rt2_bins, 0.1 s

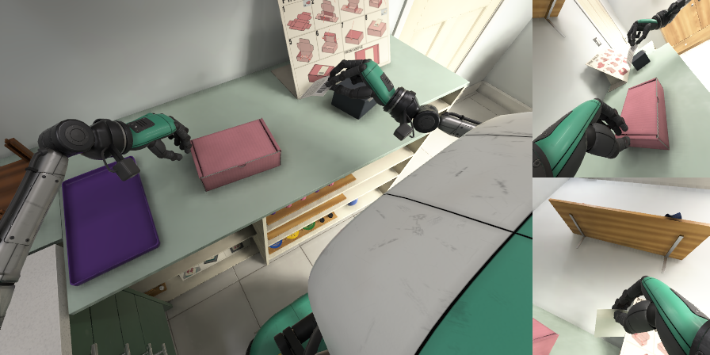R 521 -261 1085, 77 48 -42, 46 3 89, 0, tips 15 42 123, 24 50 125, 7 56 124, -10 43 56, -22 42 51. L 563 129 1030, 10 -22 -97, -37 90 -25, 8, tips 15 -36 125, 21 -58 125, 4 -58 125, -13 -59 122, -27 -61 109. Base. Camera 144 133 1464, 49 -26 -83, -50 -86 -3

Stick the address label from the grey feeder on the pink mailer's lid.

0 130 137 127 129 128 124 255 128 128 128 128 128 128 128 128 128 128 128 128 128 128 128 128 128 128 128 128 128 234 128 128 128 128 128 128 128 128 128 128 128 128 128 128 128 128 128 128
